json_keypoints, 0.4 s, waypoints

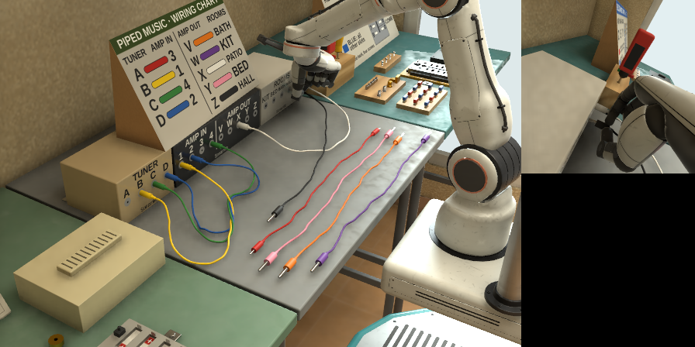R 629 -288 47, 24 -15 -96, 1 -99 16, 0, tips 24 51 155, 26 79 157, 9 64 89, -15 61 79, -31 59 72. Base. Camera -146 1181 800, 45 -73 -52, -85 -53 0
{"arm": {"points": [600.6, -270.0, 162.5, 628.9, -278.3, 45.8, 629.2, -298.1, 49.0], "thumb": [24.5, 51.3, 154.9], "index": [26.3, 78.7, 157.4], "middle": [9.0, 63.9, 88.8], "ring": [-14.7, 61.3, 79.4], "little": [-31.1, 59.1, 72.1]}, "base": [0.0, 0.0, 0.000]}

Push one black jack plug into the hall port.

{"arm": {"points": [602.7, -269.8, 162.2, 631.0, -278.1, 45.5, 631.3, -298.0, 48.7], "thumb": [27.9, 74.4, 141.8], "index": [30.7, 56.7, 143.3], "middle": [9.0, 63.9, 88.5], "ring": [-14.2, 61.9, 78.6], "little": [-30.4, 58.9, 72.7]}, "base": [0.1, 0.0, 0.000]}
